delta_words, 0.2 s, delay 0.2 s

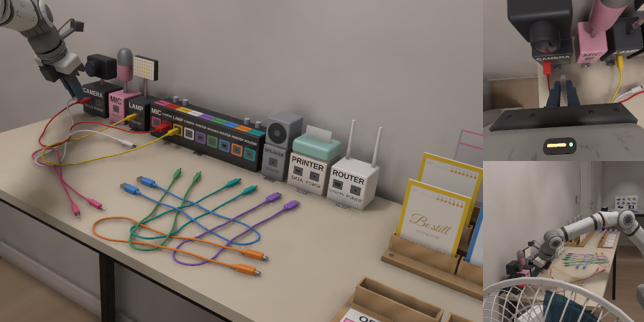R -376 430 1289, 28 87 40, 83 -1 -56, 12. Camera 508, 3 41 91, 100 -8 0

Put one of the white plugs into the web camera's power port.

R right 16 down 29 away 21 tipaway 0 close 12
